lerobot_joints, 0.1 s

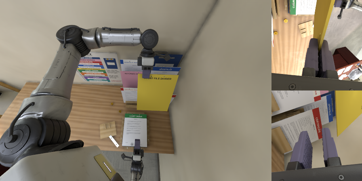R joints -31 -2 -23 79 -27 57 -81, 201 20 179, 73 60 32, -25 -20 95, 20. L joints 94 49 -90 102 120 -91 3, 469 204 560, -35 -28 -89, -69 -56 45, 3. Torso joints 604. Base. Head 42 62. Camera 208 43 954, 35 31 -88, 67 -74 0
{"right_j1.pos": -30.9, "right_j2.pos": -1.7, "right_j3.pos": -23.3, "right_j4.pos": 79.4, "right_j5.pos": -27.3, "right_j6.pos": 57.2, "right_j7.pos": -81.3, "right_grip.pos": 21, "left_j1.pos": 94.0, "left_j2.pos": 48.7, "left_j3.pos": -90.2, "left_j4.pos": 101.9, "left_j5.pos": 119.8, "left_j6.pos": -90.8, "left_j7.pos": 3.2, "left_grip.pos": 3, "t1.pos": 603.5, "forward.pos": 0.0, "left.pos": 0.0, "turn_left.pos": 0.0, "pan.pos": 41.9, "tilt.pos": 62.0}

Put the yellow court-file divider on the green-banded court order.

{"right_j1.pos": -28.7, "right_j2.pos": -2.6, "right_j3.pos": -24.9, "right_j4.pos": 83.3, "right_j5.pos": -25.9, "right_j6.pos": 60.2, "right_j7.pos": -80.3, "right_grip.pos": 21, "left_j1.pos": 90.3, "left_j2.pos": 54.1, "left_j3.pos": -90.8, "left_j4.pos": 106.2, "left_j5.pos": 126.1, "left_j6.pos": -88.8, "left_j7.pos": 0.7, "left_grip.pos": 0, "t1.pos": 599.6, "forward.pos": -0.1, "left.pos": -0.1, "turn_left.pos": 0.0, "pan.pos": 41.9, "tilt.pos": 62.0}
